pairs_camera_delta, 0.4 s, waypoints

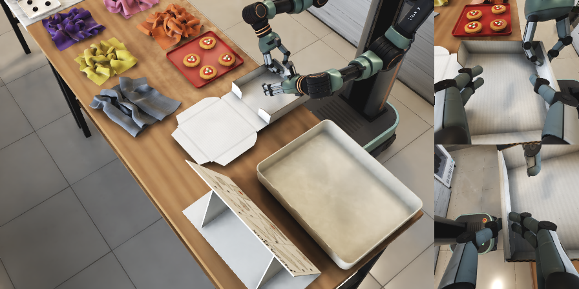R 250 -289 1766, 48 81 33, -80 56 -22, 6, tips 0 -11 143, 12 11 144, -12 14 146. L 214 -221 1668, -45 -15 88, 83 -44 35, 80, tips 0 49 146, 12 -48 147, -12 -48 147. Base. Camera 2133, -3 -56 -82

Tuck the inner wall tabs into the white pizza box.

R: position x=-6 y=-6 z=-6 rotation rx=-0.1 ry=+1.3 rz=+2.1 grip=+3 thumb thumb_x=+0 thumb_y=-1 thumb_z=-1 index index_x=+0 index_y=+3 index_z=-1 middle middle_x=+0 middle_y=+2 middle_z=-1 | L: position x=-1 y=+4 z=+9 rotation rx=+0.0 ry=-0.1 rz=+0.0 grip=+12 thumb thumb_x=+0 thumb_y=+6 thumb_z=+0 index index_x=+0 index_y=-6 index_z=+0 middle middle_x=+0 middle_y=-6 middle_z=+0 | base forward=+0 left=+0 turn_left=+0.0
